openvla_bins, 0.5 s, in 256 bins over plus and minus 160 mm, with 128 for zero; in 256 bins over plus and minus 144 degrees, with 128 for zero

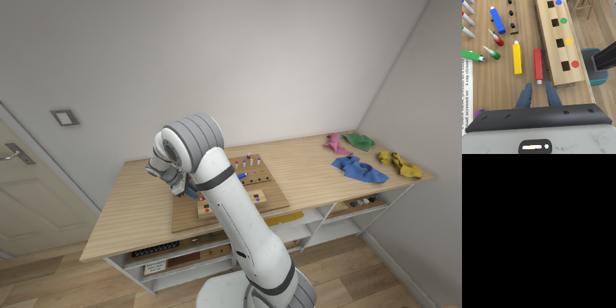R -169 186 733, 52 62 59, 14 61 -78, 28. Base. Camera 679, 0 -79 -62

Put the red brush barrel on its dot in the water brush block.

141 142 143 128 128 128 66 128 128 128
